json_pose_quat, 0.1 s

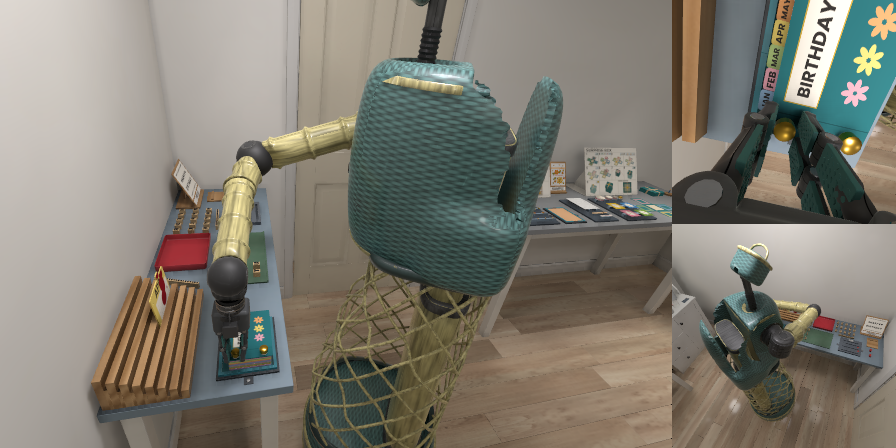R 349 406 876, 0 0 -100, -88 -47 0, 24. Base. Camera -16 912 1596, 23 -84 -50, -95 -30 8
{"arm": {"position": [0.349, 0.406, 0.876], "rotation": [0.001, 0.856, -0.516, 0.000], "gripper": 0.024}, "base": [0.000, 0.000, 0.000]}

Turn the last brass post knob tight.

{"arm": {"position": [0.349, 0.406, 0.877], "rotation": [0.001, 0.951, -0.311, 0.000]}}
